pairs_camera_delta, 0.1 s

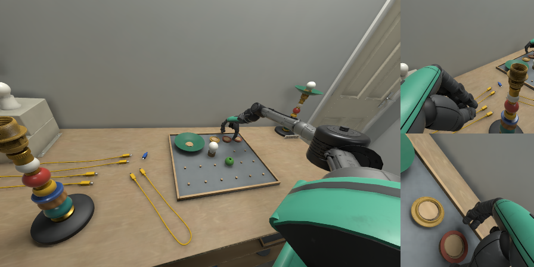R 157 4 800, -17 82 55, -62 -53 59, 63, tips 15 8 124, 24 86 125, 6 86 125, -10 40 66, -22 39 59. L -477 1 153, 46 61 65, -5 74 -67, 0, tips 14 -43 124, 21 -52 126, 4 -52 125, -12 -51 122, -28 -53 109. Base. Head -41 24. Camera 474, 15 -82 -55

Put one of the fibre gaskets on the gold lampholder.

R: position x=-3 y=+15 z=+11 rotation rx=+0.3 ry=-0.1 rz=+0.3 grip=-1 thumb thumb_x=+0 thumb_y=+0 thumb_z=+0 index index_x=+0 index_y=+0 index_z=+0 middle middle_x=+0 middle_y=+0 middle_z=+0 ring ring_x=+0 ring_y=+0 ring_z=+0 little little_x=+0 little_y=+0 little_z=+0 | L: position x=+0 y=+0 z=+0 thumb thumb_x=+1 thumb_y=-4 thumb_z=-1 index index_x=-1 index_y=+4 index_z=-1 middle middle_x=+0 middle_y=+0 middle_z=+0 ring ring_x=+0 ring_y=-1 ring_z=+0 little little_x=+0 little_y=+0 little_z=+0 | base forward=+0 left=+0 turn_left=+0.0
